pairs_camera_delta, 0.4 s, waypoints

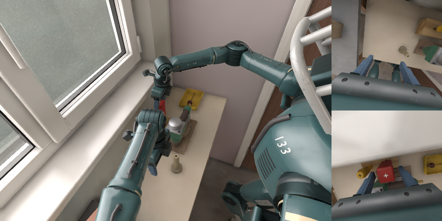R -28 -35 885, -9 66 75, 37 -68 64, 66. L -22 173 640, 7 70 71, 39 -67 63, 74. Base. Camera 817, -7 -70 -71

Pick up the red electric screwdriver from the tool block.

R: position x=+2 y=+25 z=+26 rotation rx=+0.0 ry=-0.1 rz=+0.1 | L: position x=+0 y=+0 z=+0 rotation rx=+0.0 ry=+0.0 rz=+0.1 | base forward=+0 left=+0 turn_left=+0.0
